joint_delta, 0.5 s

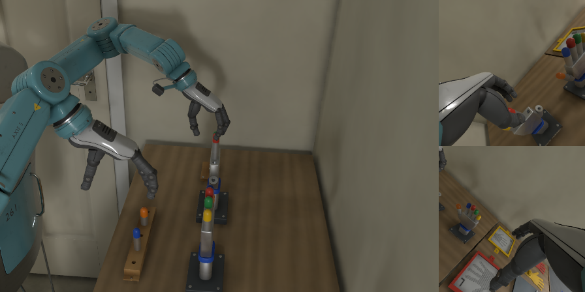R joints 134 45 -75 114 94 -103 70, 436 -174 1210, 0 0 -100, 100 0 0, 96, tips 15 -12 123, 21 106 124, 4 106 125. L joints 134 51 -108 103 85 -66 46, 570 233 1094, 2 1 -100, -99 15 -2, 39, tips 15 -20 125, 24 -73 126, 7 -74 126. Torso joints 247. Camera 627 -861 1735, -2 85 -53, 100 5 4

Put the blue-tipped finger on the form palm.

L515406477689412401913501t500500500i500500500m500500500
